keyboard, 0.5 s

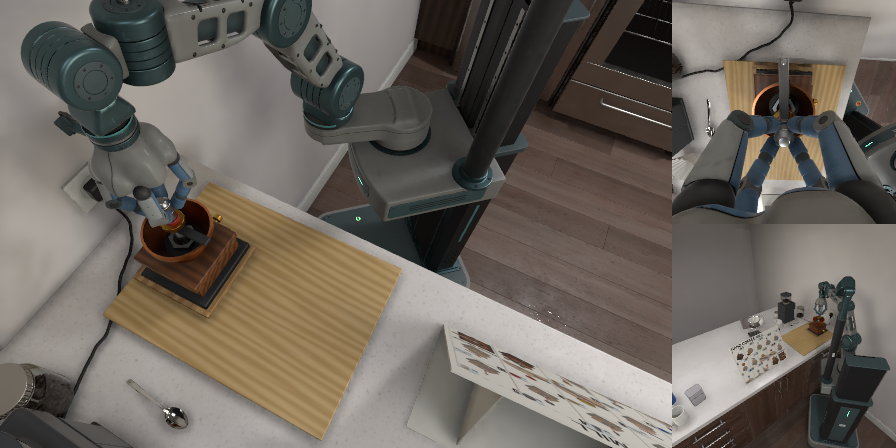R -268 565 363, 0 100 0, 94 0 35, 22, tips 0 -20 158, 20 0 158, 0 20 159, -20 0 159. Base. Camera 1699, 0 87 50, 100 -1 0

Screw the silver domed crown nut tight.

> a1 e54 x17 thumb 0 8 -4 index -14 0 -8 middle 0 -13 -8 ring 13 0 -8
